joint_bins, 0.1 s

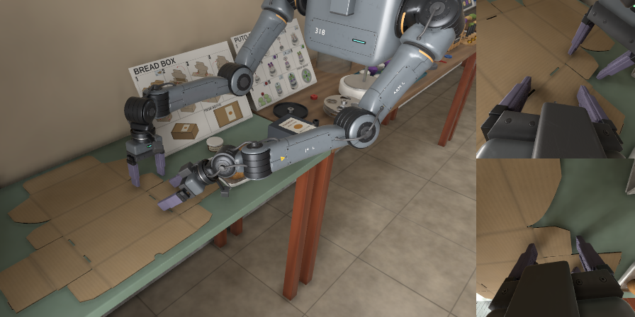R joints 39 0 11 57 -31 -92 111, 644 -247 820, 7 9 -99, -100 -2 -7, 79. L joints 37 -7 -31 50 -31 -28 11, 649 -136 821, 47 -64 -61, -81 -59 0, 94. Torso joints 424. Camera 1133 603 1520, -59 -58 -56, -70 71 1

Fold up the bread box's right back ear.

132 129 126 122 130 131 128 216 129 128 128 127 128 128 128 255 128
